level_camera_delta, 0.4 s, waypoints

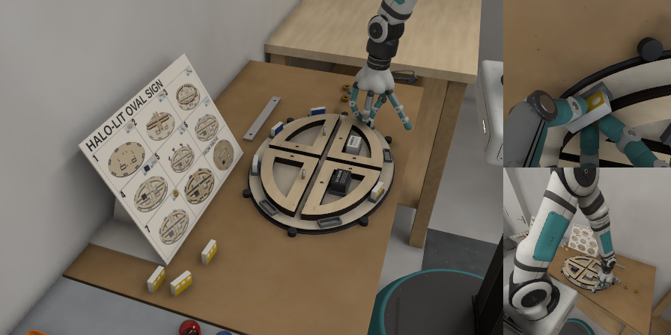R 317 740 1219, -6 100 -3, -83 -6 -56, 18, tips 0 -14 147, 112 -36 129, 11 16 146, -8 16 146, -112 -36 129. Base. Camera 786, 0 60 80, 100 1 0

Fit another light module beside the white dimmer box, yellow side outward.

R500450500500500500509t500492499i500500500m502502500r496503500l500500500 B500500500
